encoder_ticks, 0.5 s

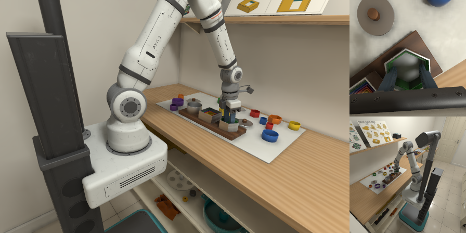R joints 14 23 123 -5 26 20, 503 -122 56, 12 -7 -99, -49 -87 0, 46. Torso joints 502. Base. Camera -187 -531 433, 59 68 -43, 77 -64 4
2211,2314,3447,1990,2346,2272,46,502,0,0,2048

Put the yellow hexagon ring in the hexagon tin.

2206,2288,3429,1999,2393,2270,30,502,0,0,2048
